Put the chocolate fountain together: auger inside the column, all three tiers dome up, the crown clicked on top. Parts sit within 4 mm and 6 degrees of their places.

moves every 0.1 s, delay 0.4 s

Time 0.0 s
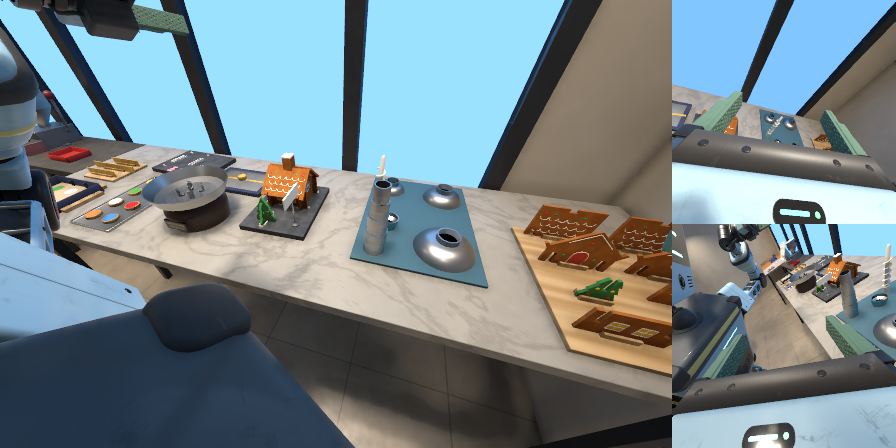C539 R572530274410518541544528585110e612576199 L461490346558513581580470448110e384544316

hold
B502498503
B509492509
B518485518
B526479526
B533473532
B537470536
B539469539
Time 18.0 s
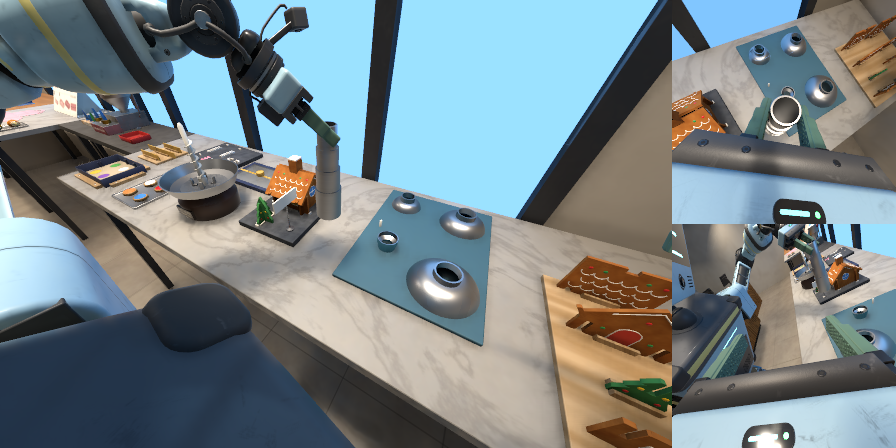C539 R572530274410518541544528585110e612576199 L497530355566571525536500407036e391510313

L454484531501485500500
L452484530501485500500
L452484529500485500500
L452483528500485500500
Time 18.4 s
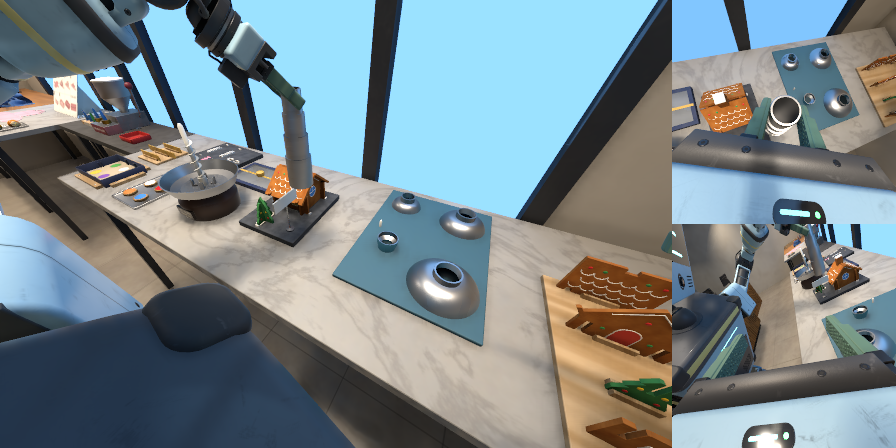C539 R572530274410518541544528585110e612577199 L480519369560571538554499416036e387513311

L451484527501485501500
L450483526501485501500
L449483525500484500500
L449483523500484500500
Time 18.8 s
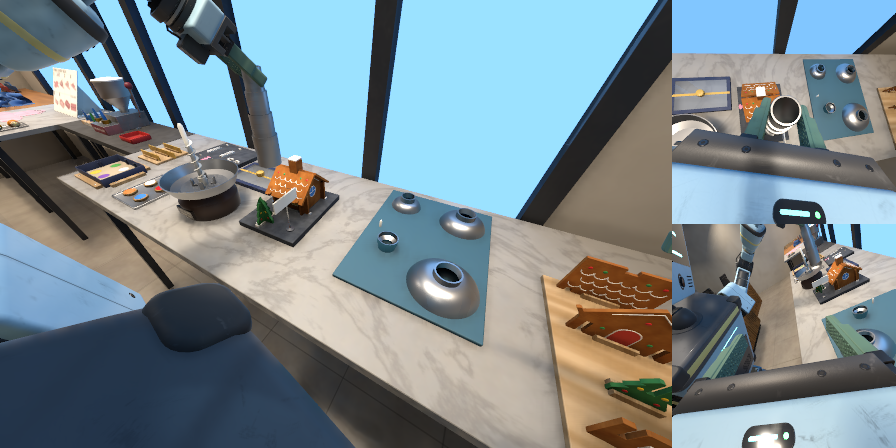C539 R572530274410518541544528585110e612577199 L460513381551571549571499429036e384515309

L448484522501485500500
L447483522501486500500
L447484520501487501500
L449484518501489501500
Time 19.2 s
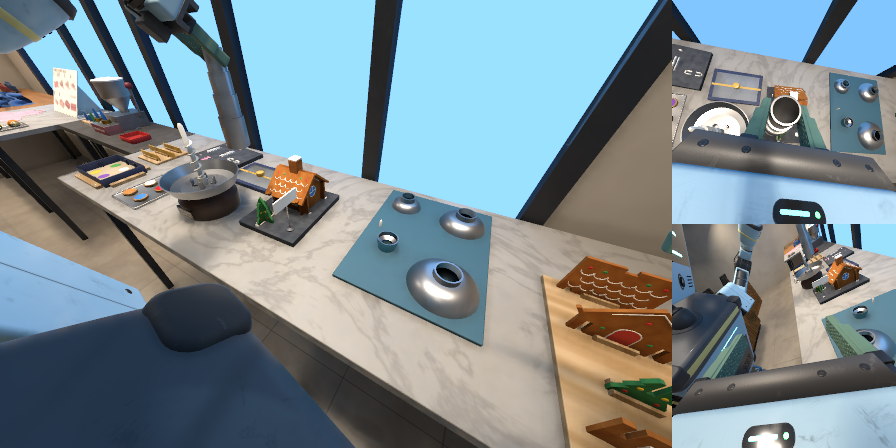C539 R572530274410518541544528585110e612577199 L439506392539571559584499446036e384512307

L454488515500493501500
L460491512500495500500
L471494509501497500500
L480495506
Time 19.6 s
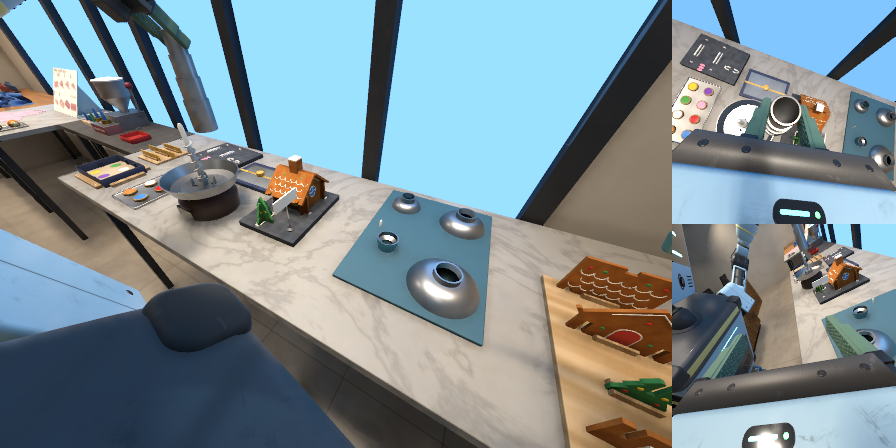C539 R572530274410518541544528585110e612577199 L417500401527571565593499463036e386507306

L489497503
L495498501
hold
L500499500
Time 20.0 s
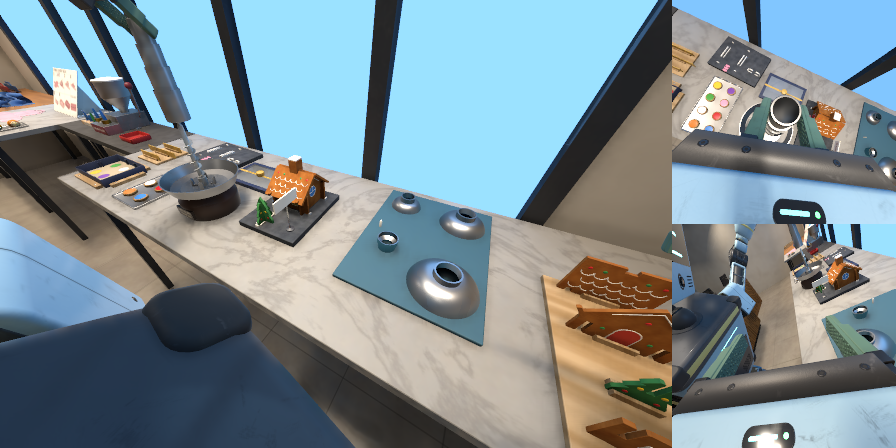C539 R572530274410518541544528585110e612577199 L402497406523571567595499468036e389503307

hold
hold
L502503502
L504509503
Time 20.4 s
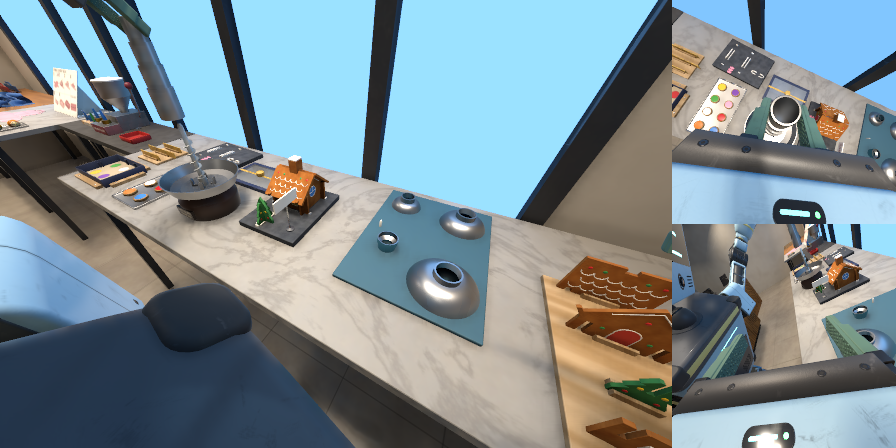C539 R572530274410518541544528585110e612577199 L399496407523570567595499468036e390503308

L503522502e488522502
L500534500
L499541500
L499541499
L500537499e494552514
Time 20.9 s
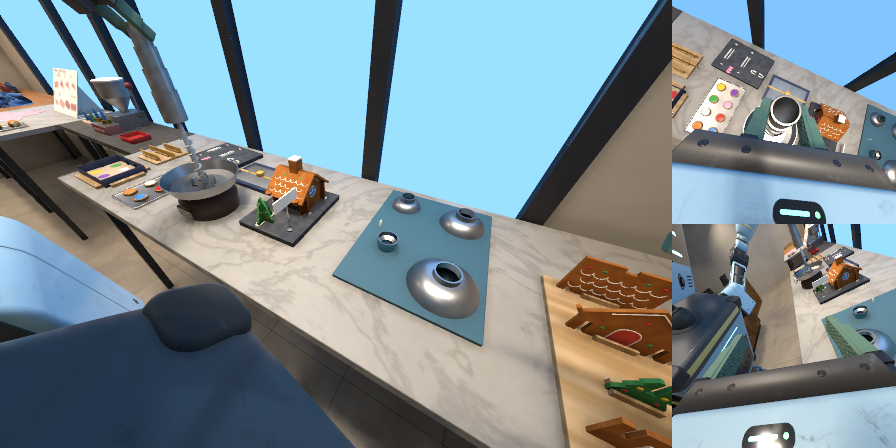C539 R572530274410518541544528585110e612577199 L400501408523570567595499469036e387507308

L503531500499501500500e509561526
L504528501e527564536
L502532500e530559529
L501532499500500500500e521546515
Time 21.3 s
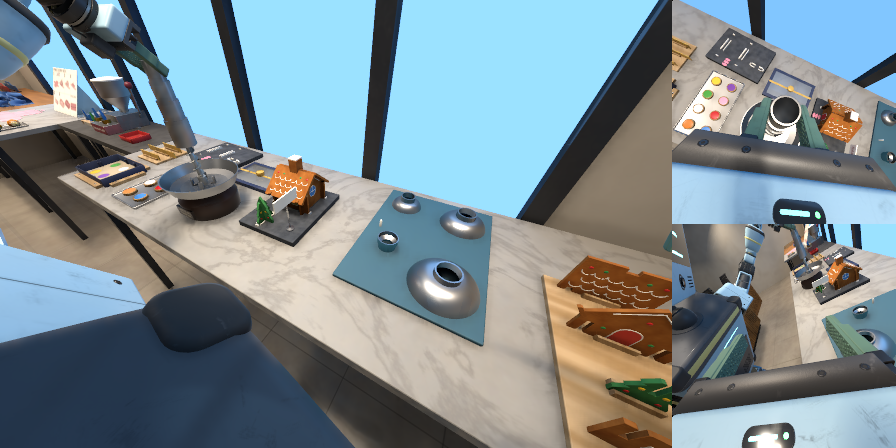C539 R572530274410518541544528585110e612576199 L400518407523570568595499469036e381528311

L497531498
L497524499
L499518500
L500514499
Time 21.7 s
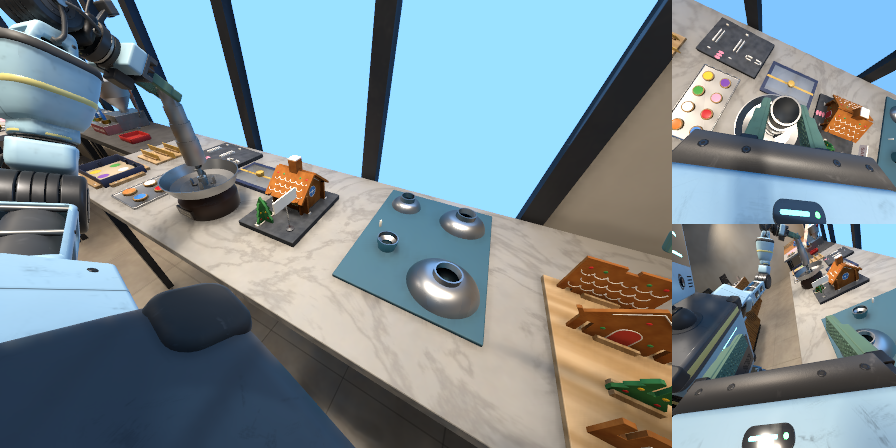C539 R572530274410518541544528585110e612576199 L400531408523570567595499468036e392552322

L500512499
L500512499
L500509500
L500506500
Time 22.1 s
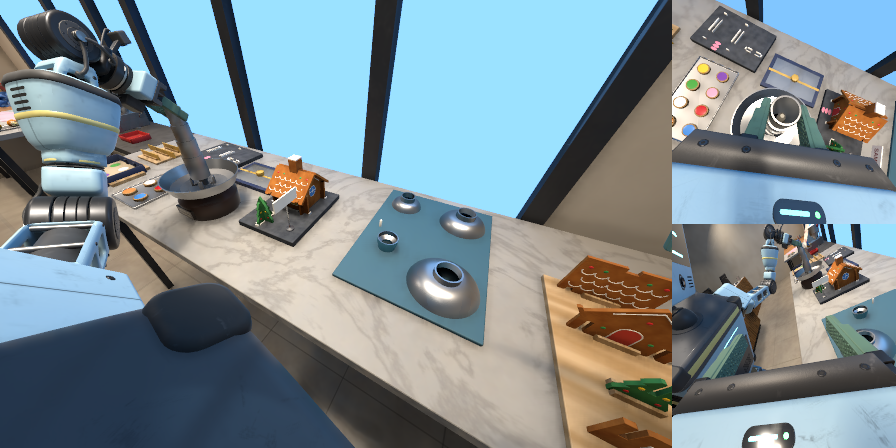C539 R572530274410518541544528585110e612576199 L400539407523570567595499469036e394561322

hold
L500502500
hold
hold
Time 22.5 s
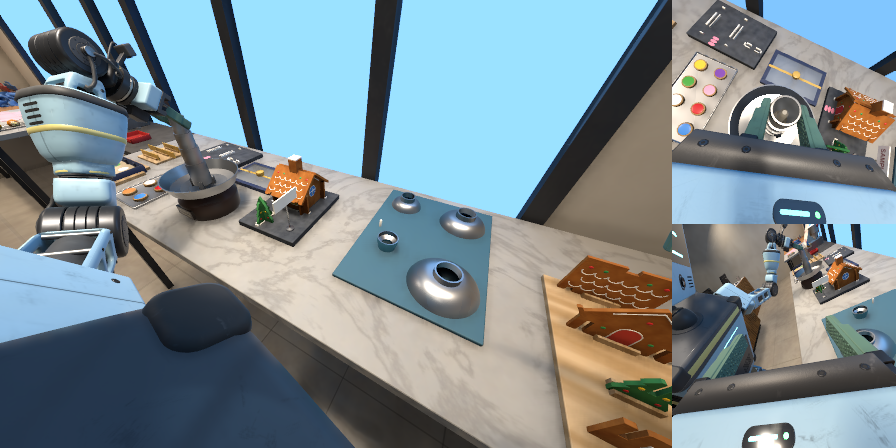C539 R572530274410518541544528585110e612576199 L400543407523570567595499469036e395564322

L500500500500500500500
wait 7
L500500500500500500525
hold
hold
hold
hold
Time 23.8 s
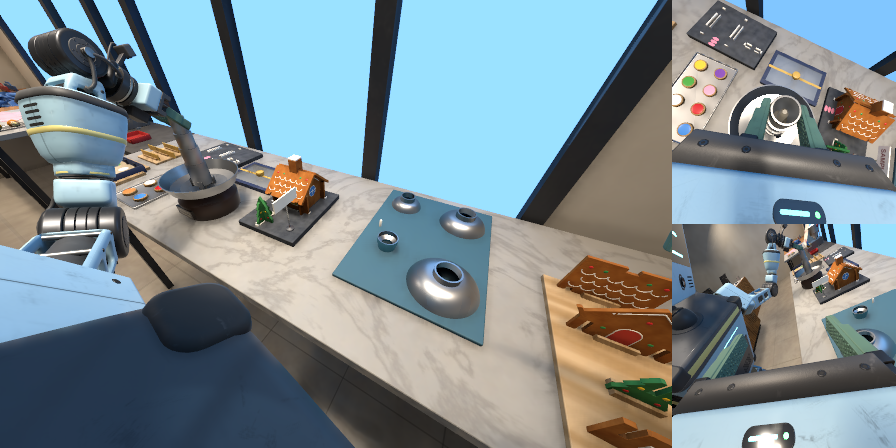C539 R572530274410518541544528585110e612576199 L400543407523570568595499469050e395564322

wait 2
Le492496495
Le486493491
Le485491491
Le487493491
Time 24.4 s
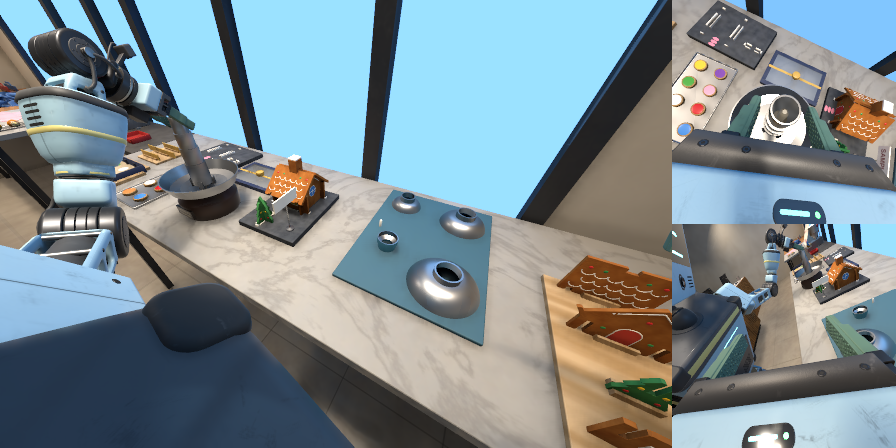C539 R572530274410518541544528585110e612576199 L400543407523570568595499469061e395564322

L500501500e489494492
Le490493493
Le490491493
Le490491493
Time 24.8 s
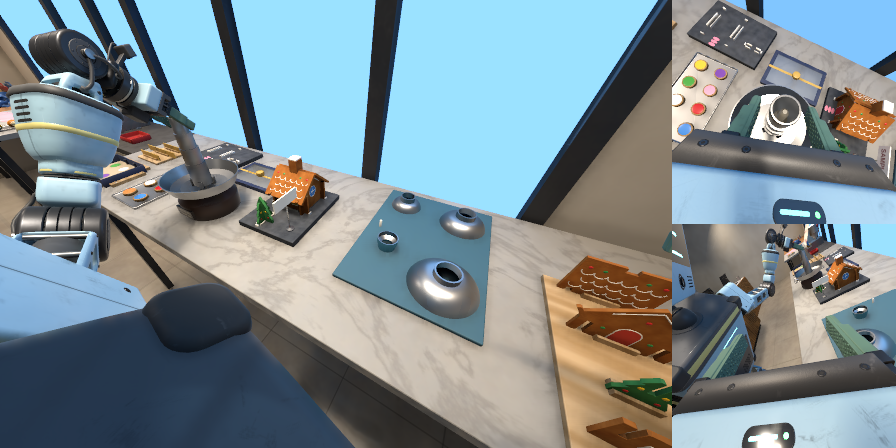C539 R572530274410518541544528585110e612576199 L400543407523570568595499469061e389561318

Le490492492
Le491491493
hold
Le494493495
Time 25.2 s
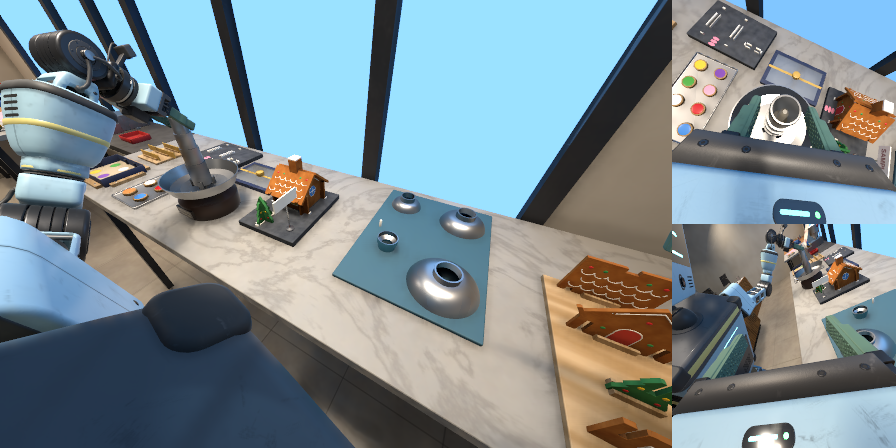C539 R572530274410518541544528585110e612576199 L400543407523570567595499469061e385558315

hold
L500500500499500500500e495493495
Le495493495
Le495493495
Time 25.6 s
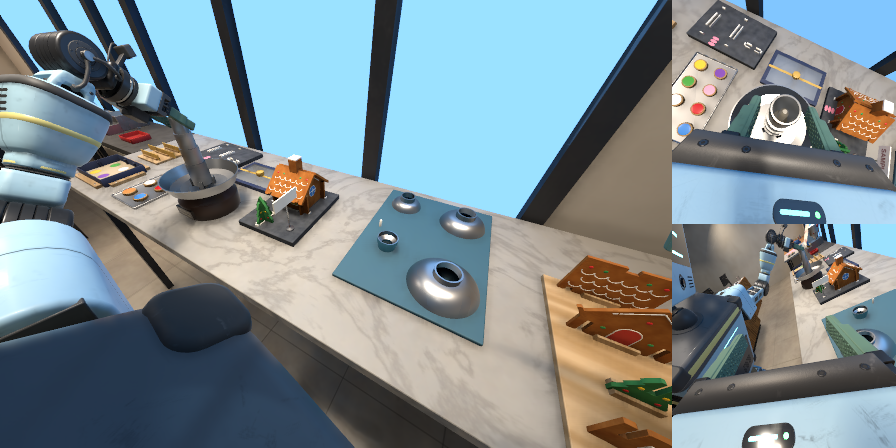C539 R572530274410518541544528585110e612576199 L400543407523570568595499469061e382555312

L500500500e495493495
Le495493495
hold
hold
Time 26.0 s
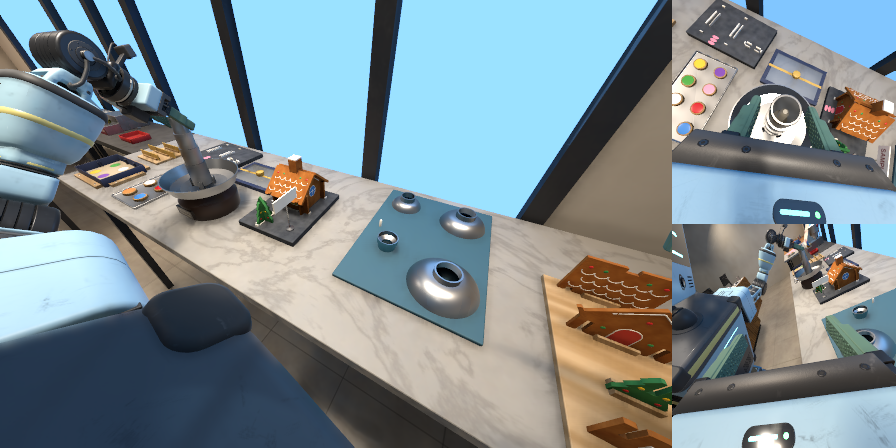C539 R572530274410518541544528585110e612576199 L400543407523571567595499469061e380552311

hold
L498495494
L497489487
L500482480
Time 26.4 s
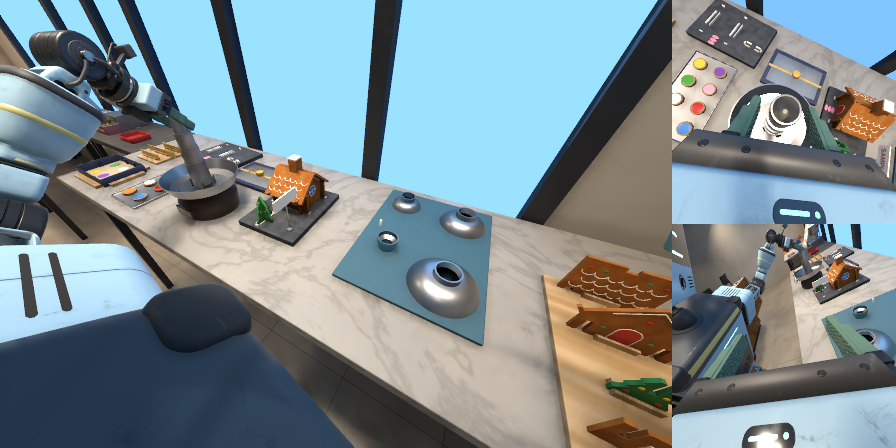C539 R572530274410518541544528585110e612576199 L400543407523571567595499469061e379550309

L507478476500501500503
L522483478
L537491482500502500500
L546499484500505500500
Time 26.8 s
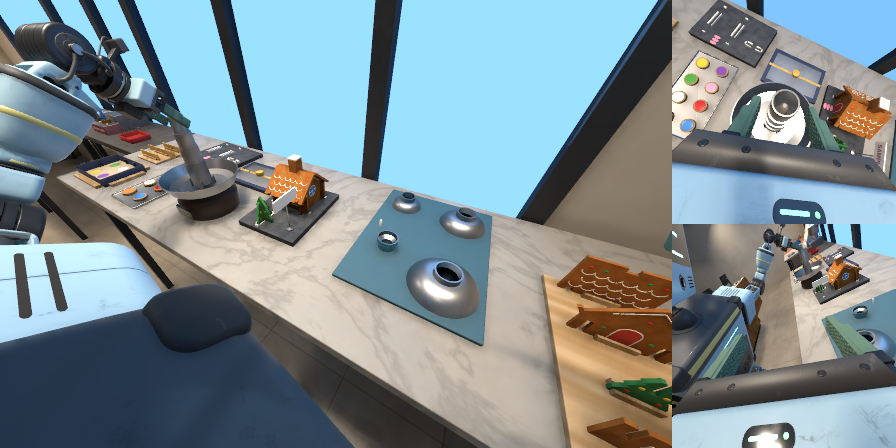C539 R572530274410518541544528585110e612576199 L399539402523571567595499469061e378551309

L550505483500507499504
L550512483500509499500e498501497
L550516482500511499500
L549518481500512499500
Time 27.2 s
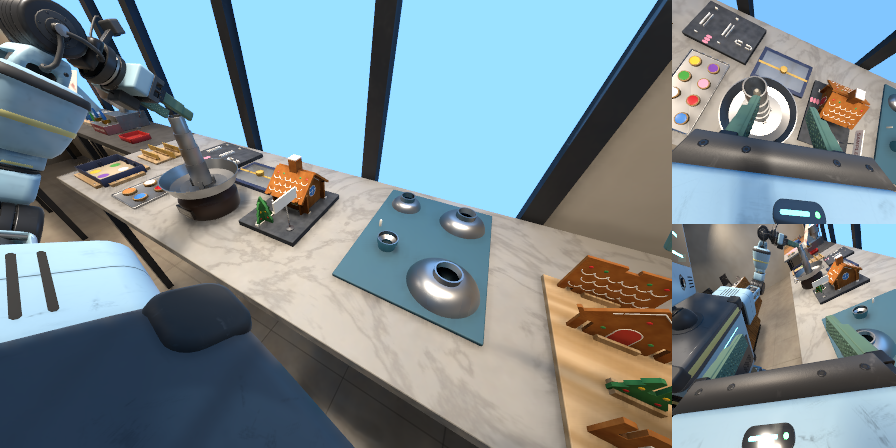C539 R572530274410518541544528585110e612576199 L413534394525570567594500465064e378552309

L549518481500513500503
L549518481499514500500
L549518480499514499500
L548517479500514499500
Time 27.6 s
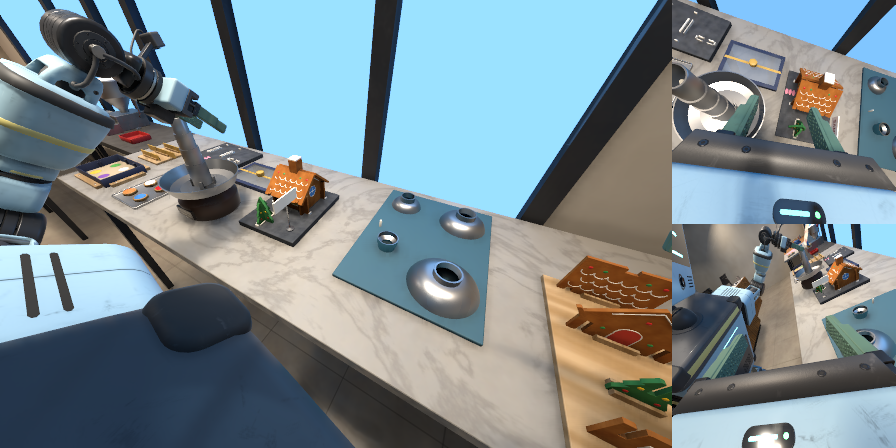C539 R572530274410518541544528585110e612576199 L434540386535570563588499452068e378553308

L548517479500514499503
L548517479500514499500
L547518479500514499500
L547517478500514500500
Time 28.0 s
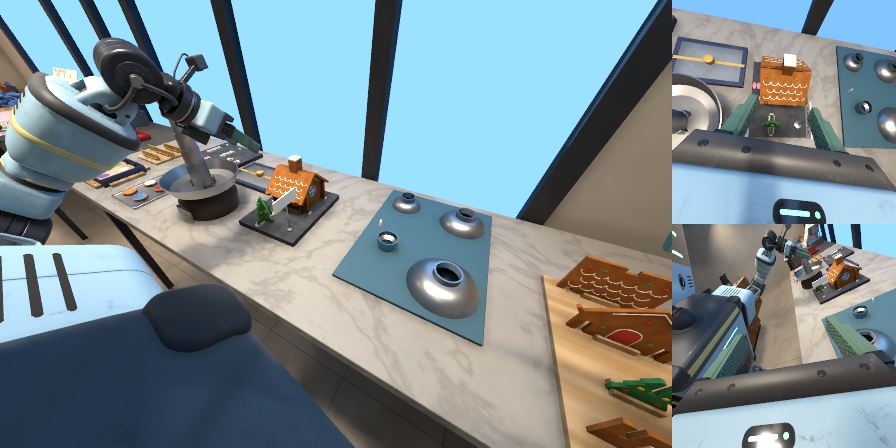C539 R572530274410518541544528585110e612576199 L455548377547570554576499435071e379552309

L547517477500514500504
L547517477501514499500
L546517477501513499500
L546517477500513499500
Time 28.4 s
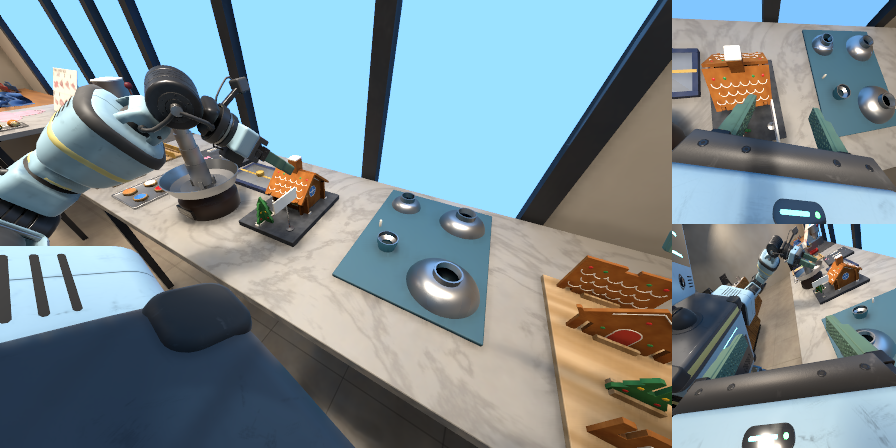C539 R572530274410518541544528585110e612576199 L476555368557570543561499421074e381547313

L546517476500514499503e523477519
L546518476500514500500e528480521
L546517476500514500500e531480521
L545517476501514499500
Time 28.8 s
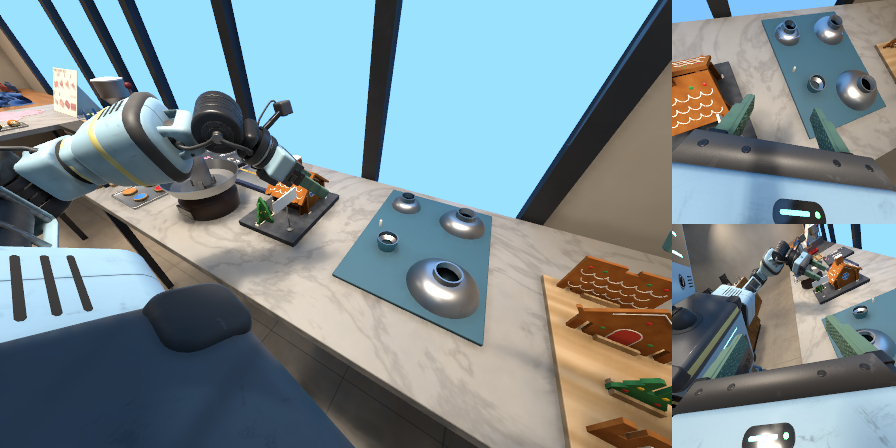C539 R572530274410518541544528585110e612576199 L497563357565569531544499410078e388538320

L544517475501513499500
L545517475500513499500
L545517474500513499503
L544517475501511500500
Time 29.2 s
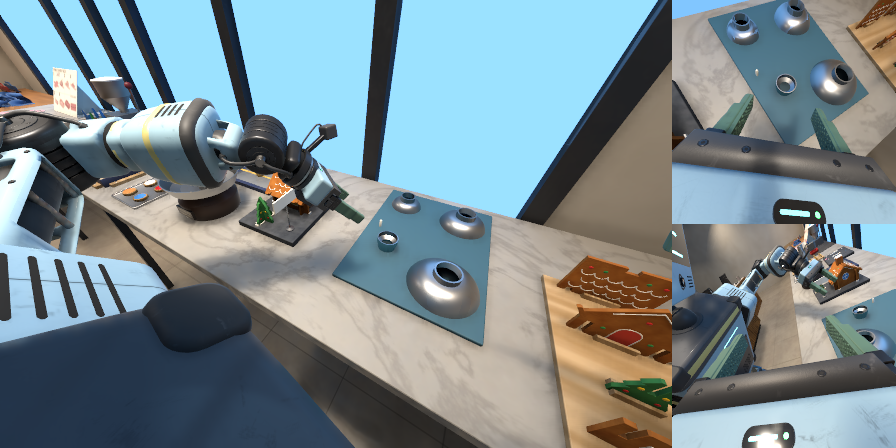C539 R572530274410518541544528585110e612576199 L519571345571569516522500402081e401529328

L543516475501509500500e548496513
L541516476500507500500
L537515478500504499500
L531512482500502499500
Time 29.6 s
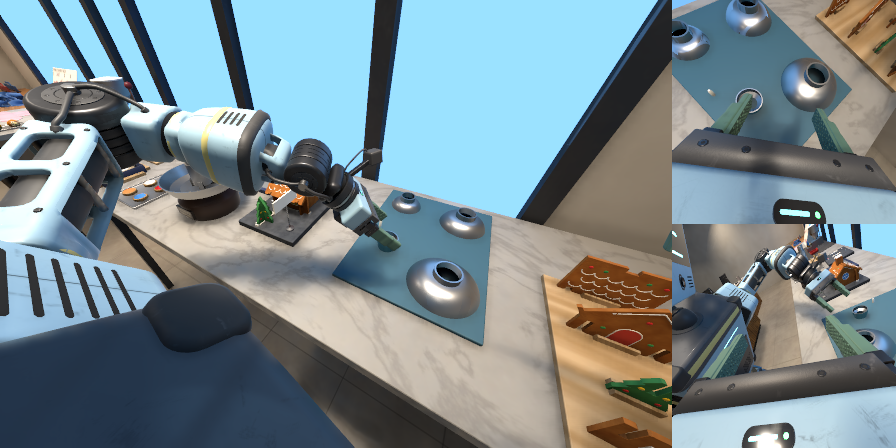C539 R572530274410518541544528585110e612576199 L536578335573569504506500400084e421522335

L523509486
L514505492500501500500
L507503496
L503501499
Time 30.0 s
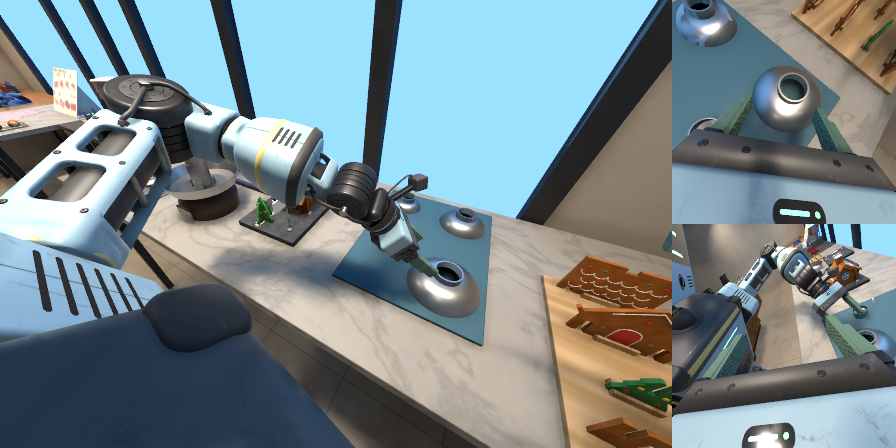C539 R572530274410518541544528585110e612576199 L552585326573568499499500400084e440523339

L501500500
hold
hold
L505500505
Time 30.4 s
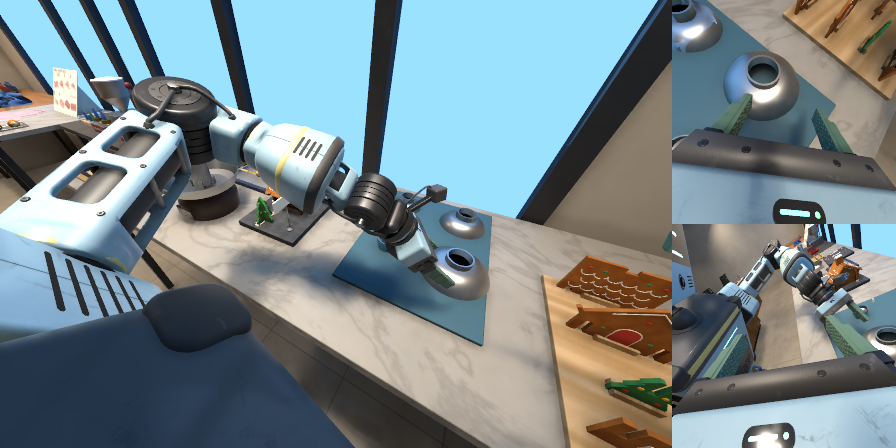C539 R572530274410518541544528585110e612576199 L556586323573569498498500400084e445523339

L512500511
L519500516
L523501519e520502499
L524504518e520513501
L523508514e518519502
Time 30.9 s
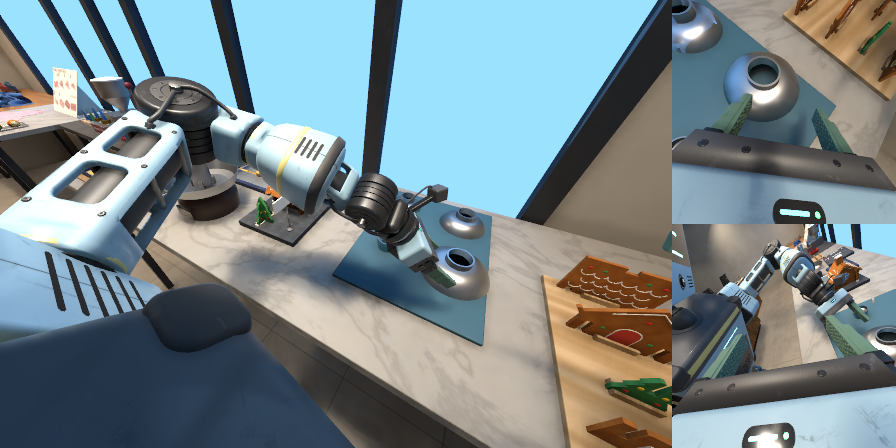C539 R572530274410518541544528585110e612576199 L558586325573568498498500400084e447523339

L520511508e519514500
L516512502e516509499
L510510500e510510500
L506505500501499499460e505509501
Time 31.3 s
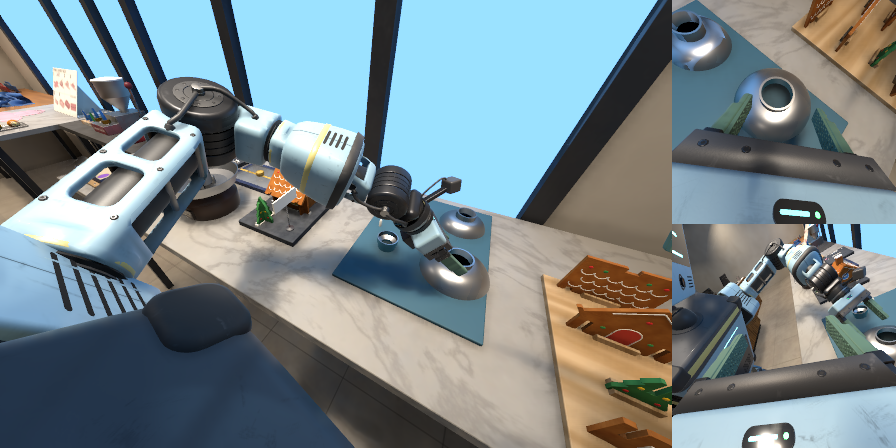C539 R572530274410518541544528585110e612576199 L568587332573569498498499400084e456527339

L503504500500500500460
L502502500500500500460
L501501500500500500460
L500500500500500500460
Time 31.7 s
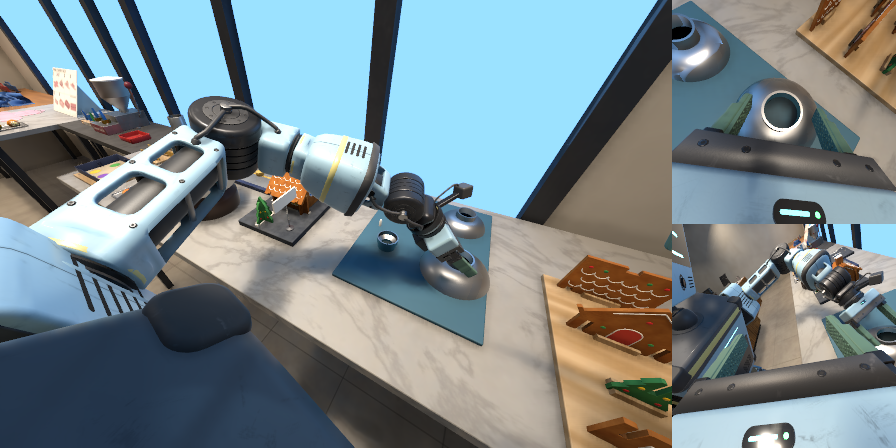C539 R572530274410518541544528585110e612576199 L574591333573569498498499400084e460531339

L500500500500500500490
L500500500500500500490
L500500500500500500490
hold
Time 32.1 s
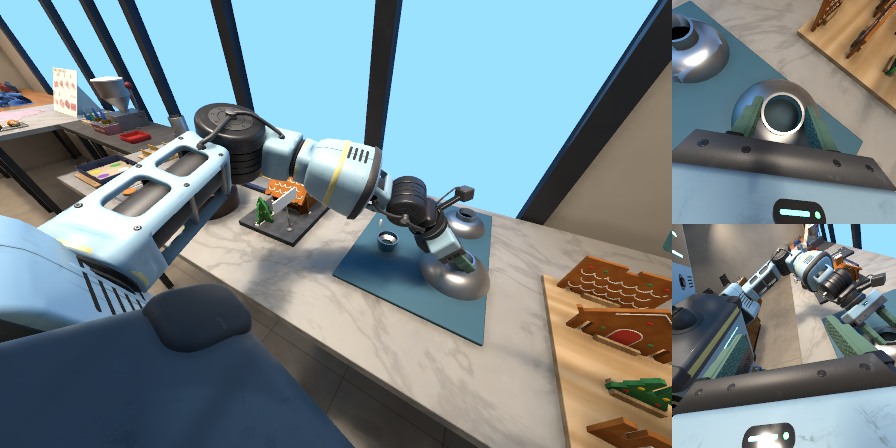C539 R572530274410518541544528585110e612576199 L574592333573568498498500400056e461531339

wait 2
L499490500
L497478501
L487467506e481487501
L475464510500499500500e469487502
L463468516500497500500e459490502
L455475519500494500500
L452479521500492500500
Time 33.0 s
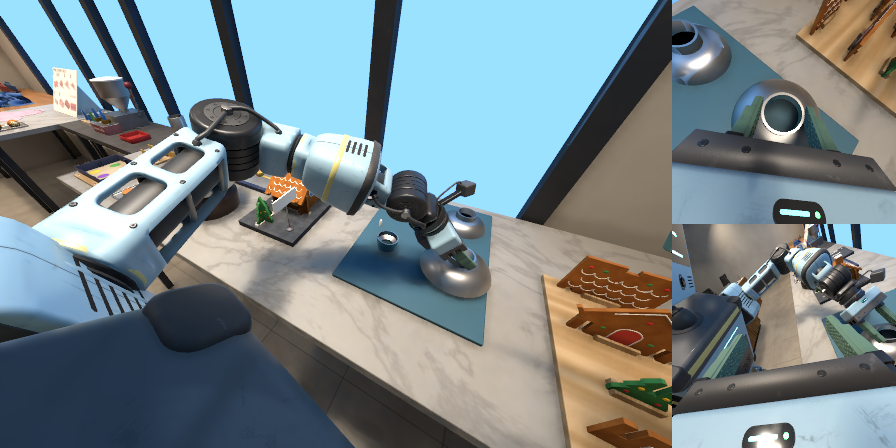C539 R572530274410518541544528585110e612576199 L572584334573569498498500400056e457528339

L451480521500489500500
L451480522499486500500e452498492
L451480522499484500500e453502490
L451480523500483500500e456503488
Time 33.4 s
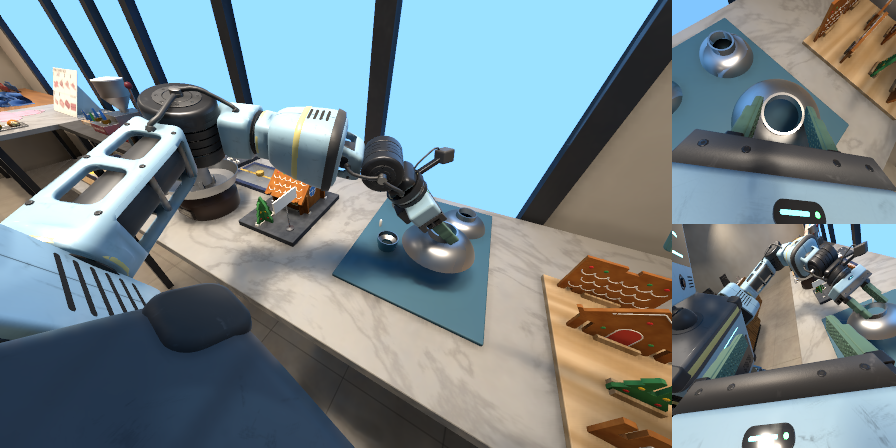C539 R572530274410518541544528585110e612576199 L556574341573569503504500400056e438523339

L451480523500482500500e459503486
L451480523500481500500e461506485
L450481522500481500500e465511485
L450480523500482500500
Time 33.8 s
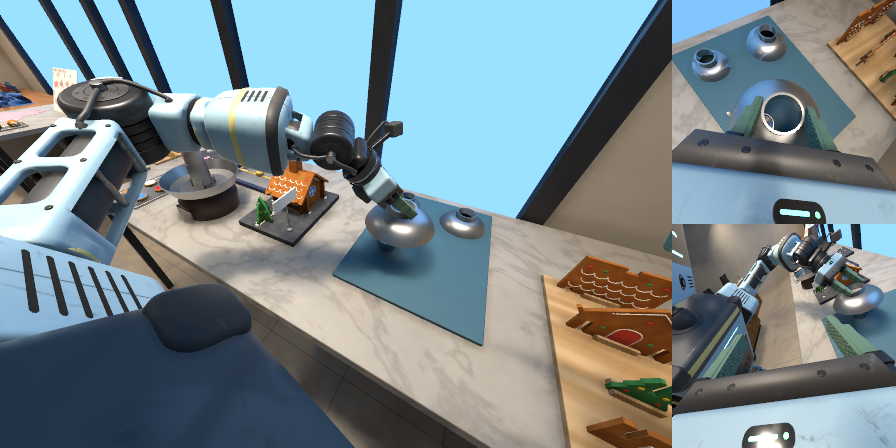C539 R572530274410518541544528585110e612576199 L535565350571568518525499403056e417523335

L450480523500482500500
L449480523500481501500
L449479523500481501500
L449479523500482500500
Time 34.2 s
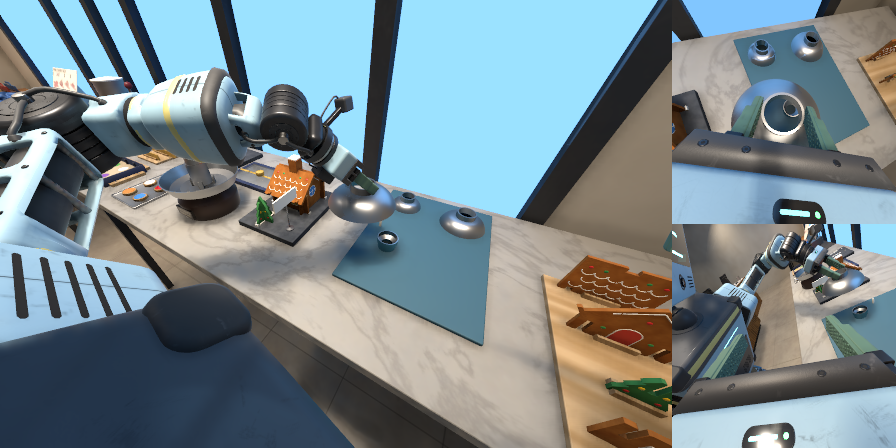C539 R572530274410518541544528585110e612576199 L514557360563568536550499414056e401527328

L449480523500482500500
L449480523500481500500
L448479522500481500500
L448479522501481501500
